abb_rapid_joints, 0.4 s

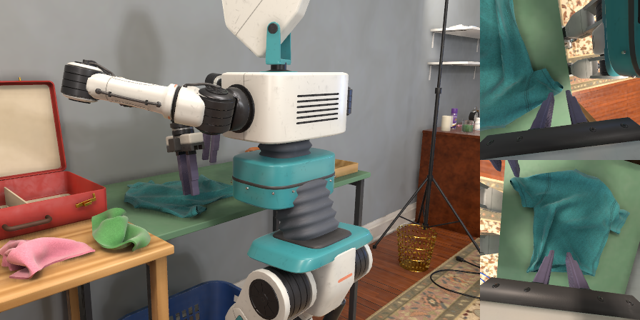R joints 90 24 -81 106 -92 94 -10, 424 -40 130, 9 6 -99, 100 2 9, 30. L joints 107 46 -108 135 -75 79 -6, 262 157 82, -18 0 -98, -98 2 18, 30. Torso joints 311. Base. Camera -708 849 421, 72 -66 -20, -67 -74 0
T_ROB_R: MoveAbsJ [90.3,23.7,-81.0,105.6,-91.8,94.3,-9.7], vmax, fine, tool0;
T_ROB_R: g_MoveTo 30.1;
T_ROB_L: MoveAbsJ [107.3,45.7,-107.8,134.8,-74.6,78.6,-6.3], vmax, fine, tool0;
T_ROB_L: g_MoveTo 30.4;
Set_torso [311.0];
Set_base [0.0,0.0,0.0];

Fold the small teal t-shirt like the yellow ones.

T_ROB_R: MoveAbsJ [90.4,23.7,-81.0,106.0,-91.9,94.3,-9.4], vmax, fine, tool0;
T_ROB_L: MoveAbsJ [107.4,45.8,-107.8,135.1,-74.7,78.5,-6.1], vmax, fine, tool0;
Set_base [-17.6,0.0,0.5];
